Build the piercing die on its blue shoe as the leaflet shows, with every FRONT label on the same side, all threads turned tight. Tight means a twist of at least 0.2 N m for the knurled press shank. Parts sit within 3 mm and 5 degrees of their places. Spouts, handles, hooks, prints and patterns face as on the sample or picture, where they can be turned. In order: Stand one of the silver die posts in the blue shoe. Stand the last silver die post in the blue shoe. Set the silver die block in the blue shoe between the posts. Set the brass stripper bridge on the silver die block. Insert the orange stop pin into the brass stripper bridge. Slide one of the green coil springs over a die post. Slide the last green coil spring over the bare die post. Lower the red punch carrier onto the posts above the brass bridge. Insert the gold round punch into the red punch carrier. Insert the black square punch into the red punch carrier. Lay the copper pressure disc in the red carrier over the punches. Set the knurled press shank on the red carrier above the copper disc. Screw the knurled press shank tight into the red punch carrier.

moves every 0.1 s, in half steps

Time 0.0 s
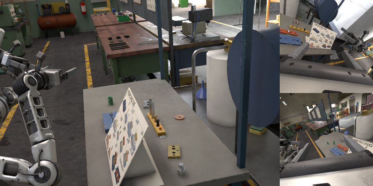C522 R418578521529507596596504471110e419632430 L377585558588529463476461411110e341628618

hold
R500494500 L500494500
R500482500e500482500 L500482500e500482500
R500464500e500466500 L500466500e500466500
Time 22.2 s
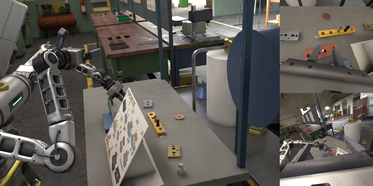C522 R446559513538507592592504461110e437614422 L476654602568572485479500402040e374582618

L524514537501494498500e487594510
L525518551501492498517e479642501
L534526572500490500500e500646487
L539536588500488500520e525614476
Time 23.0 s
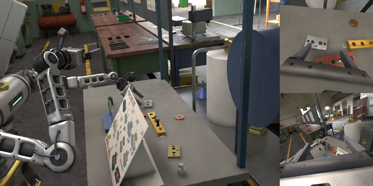C522 R446559513538507592592504461110e437614422 L492667635570571494493500400102e384623612

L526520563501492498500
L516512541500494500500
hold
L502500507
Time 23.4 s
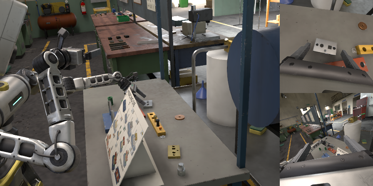C522 R446559513538507592592504461110e437614422 L495669642570571496496499400102e394625608

hold
hold
L509514502
L517528501
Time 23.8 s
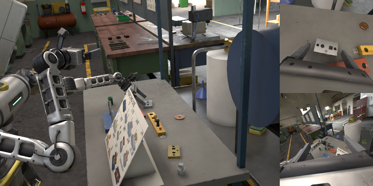C522 R446559513538507592592504461110e437614422 L495670643571571497496499400102e395625607

L515532497
L508528499
L502516501
L500504500501500498500
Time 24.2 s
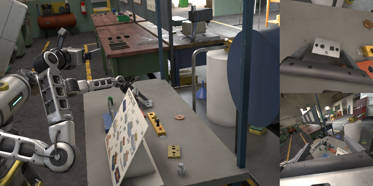C522 R446559513538507592592505461110e437614422 L498676642571571497496499400102e400626604

L500500500
L500500500500500500460
L500500500500500500460
L500500500500500500460
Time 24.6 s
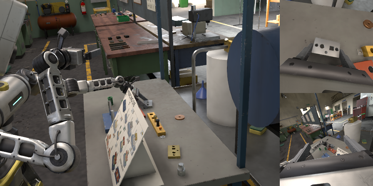C522 R446559513538507592592505461110e437614422 L498676642571570497496500400084e399627604

L500500500500500500490
L500500500502500501490
L500500500502500501490
hold
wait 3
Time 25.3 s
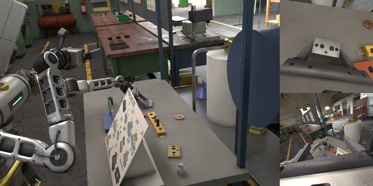C522 R446559513538507592592505461110e437614422 L498676642571571497496500400084e399626604

L498482499
L495464496
L481450482500498497500
L462448464500494497500
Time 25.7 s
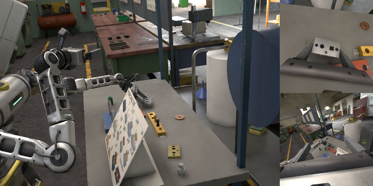C522 R446559513538507592592505461110e437614422 L497671642570571498496500400084e393625608

L448452450498492499500
L443456440498492499500e409442542
L444462439500494500500e427408539
L452464442501494498500e458362533
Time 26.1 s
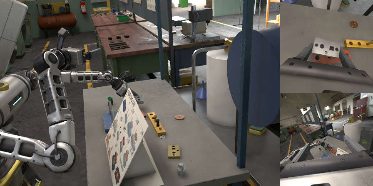C522 R446559513538507592592505462110e437614422 L484661629571571503503501400084e374612617

L456468446498494499500e485334516
L452468442498494499500e496350499
L443464440498492499500e483386489
L437460438498492499500
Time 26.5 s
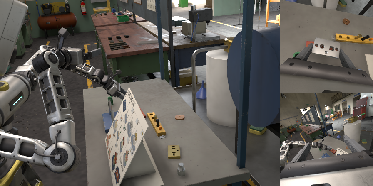C522 R446559513538507592592505461110e437614422 L475656618571571506507501400084e371581618

L434462436497490500500
L435458434500490500500
L435458434501490498500
L441468439501490498500
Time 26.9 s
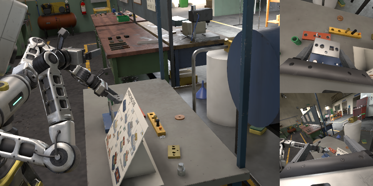C522 R446559513538507592592505462110e437614422 L460647603570571510514500401084e361571616

L451484447498492499500
L465510464498494499500
L484534482
L496548492
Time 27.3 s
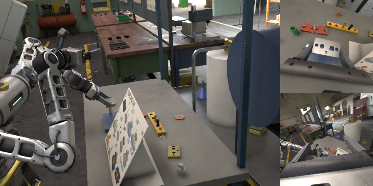C522 R446559513538507592592505462110e437614422 L450648593570571513519499402084e357573616

L498552499
L498546499
L500538500
L500524500
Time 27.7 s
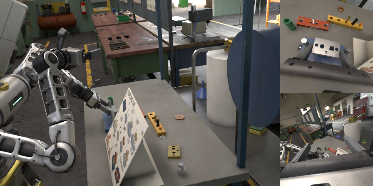C522 R446559513538507592592505461110e437614422 L450659593570570513519500402084e361580618

hold
hold
hold
hold
L499498502
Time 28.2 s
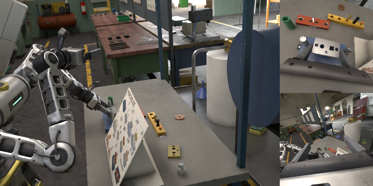C522 R446559513538507592592505461110e437614422 L450660593570571513519500402084e361581618

L499502504e489514501
L499508504501498498500e487530503
L500510500e490534502
L500510497e494530501
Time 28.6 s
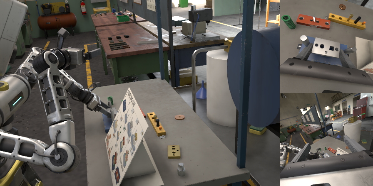C522 R446559513538507592592505462110e437614422 L449662593570570514520500402084e359586619

L498508499e493526499
L498508499e492520501
L500508500e492524501
L499510502e492524501
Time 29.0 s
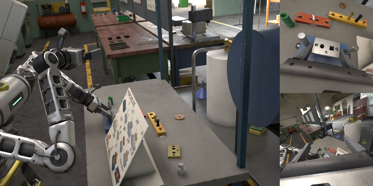C522 R446559513538507592592505461110e437614422 L450665593570570514520500402084e358591619

L499508502e494524501
Re500500500 L500508500e493524499
L499508502e488524496
Re500500500 L499508502e490524497
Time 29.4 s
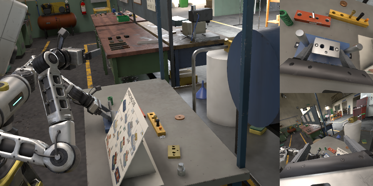C522 R446559513538507592592504461110e437614422 L450667593570570514520500402084e356596619

L499510502e488526496
L499508502e491526495
L499508502e491524495
L500510500e491526495
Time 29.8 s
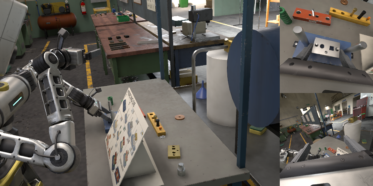C522 R446559513538507592592505461110e437614422 L450669593570570514520500402084e354601618

Le495518496
hold
hold
hold
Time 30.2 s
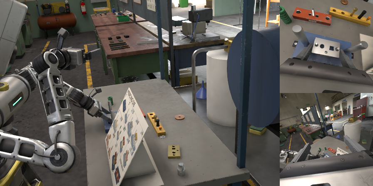C522 R446559513538507592592505461110e437614422 L450670593570570514520500402084e353604618

L499502502500500500510
L500502500500500500505
hold
hold
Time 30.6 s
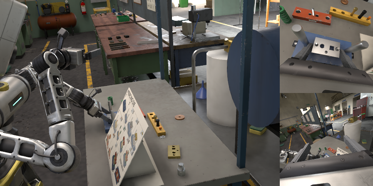C522 R446559513538507592592505461110e437614422 L450670593570570514520500402089e353604618

L500500500
hold
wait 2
L500480500e497488500
L500456500e487482500
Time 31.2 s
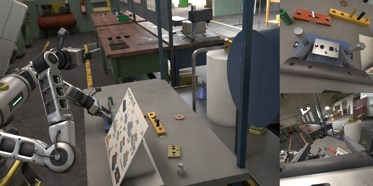C522 R446559513538507592592505462110e437614422 L450667593570570514520500402089e353603618

L500432500e475490495
L500414500e467498493
L502404501e475500493
L502404501502500501497e488502496
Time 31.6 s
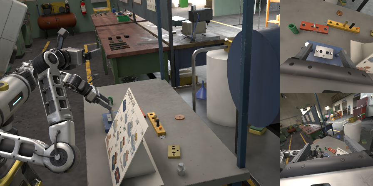C522 R446559513538507592592504462110e437614422 L450648593570570514520500402089e347601617

L507404504
L515406507500500500494
L524406512
L532406518500500500492
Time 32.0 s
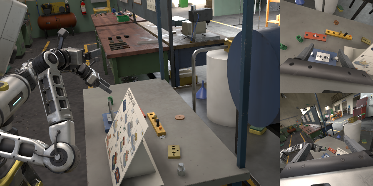C522 R446559513538507592592505461110e437614422 L453627595570570514520500402073e350601617

L539412524
L544422525500500500497
L536444522
L524464515
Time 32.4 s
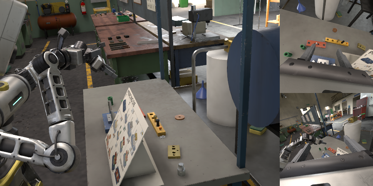C522 R446559513538507592592505461110e437614422 L461613600569571514520500402070e360597619

L512482507
hold
hold
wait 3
L499502502
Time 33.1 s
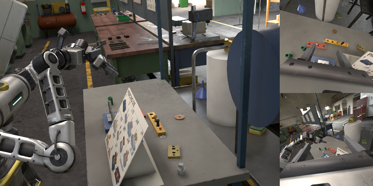C522 R446559513538507592592504461110e437614422 L462611601570570514520500402070e362596619

hold
hold
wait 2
B501500499
B502500497
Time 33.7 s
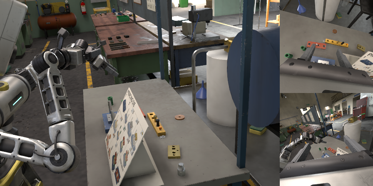C522 R446559513538507592592504461110e437614422 L463611601570570514520500402070e362596619

B503500495
B504500494
B505500493
B505500492
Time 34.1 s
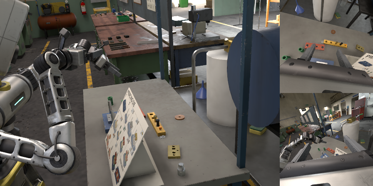C522 R448559511540507591591504459110e438614421 L467611598570570513518500402070e366596619

B506500490
B507500489
B508500488
B509500487
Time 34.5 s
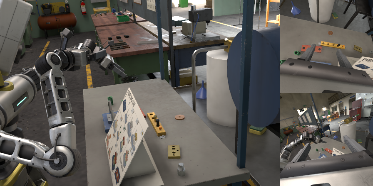C522 R452559508543507590590505456110e439614418 L474611594570570510514500401070e373596619

B510500486
B510500485
B510500485
B510500485
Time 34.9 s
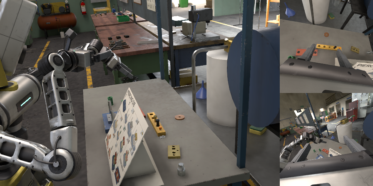C522 R458559503547507588588504452110e440614414 L483611589571570507510500400070e383596618

B510499485
B511499484
B511500484
B510500484
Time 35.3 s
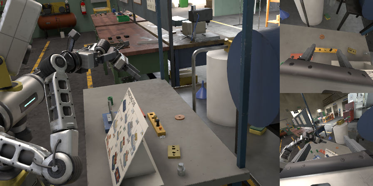C522 R462559499551507586586505449110e441614410 L491611583571570504506501400070e394596616

B510500485
B510500485
B510500486
B509500487
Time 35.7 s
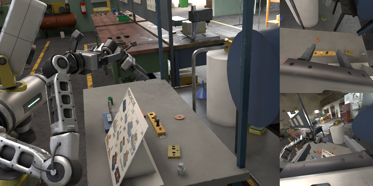C522 R468559493555507583583505444110e441614406 L501611576571570501500500400070e404596614

B508500488
B507500488
B507500489
B506500491
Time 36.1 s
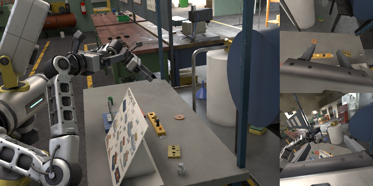C522 R470559490558507581581505442110e441614403 L506611571571570498497500400070e412596612

B506500492
B505500493
B503500495
B502500496
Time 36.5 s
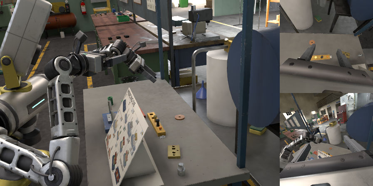C522 R473559487560507580580505440110e442614401 L510611568571570497495500400070e417596611

hold
hold
hold
hold
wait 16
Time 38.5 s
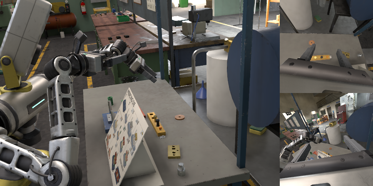C522 R473559487560507580580505440110e442614400 L510611567571570497495500400070e417596610

Le503508497
hold
Le505512497
hold
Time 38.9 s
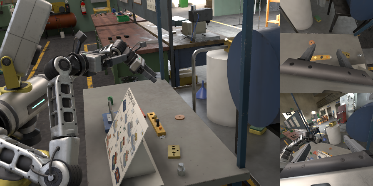C522 R473559487560507580580504440110e442614401 L510611567571570497495500400070e418598610

Le504518498
hold
Le505514497
Le509516495
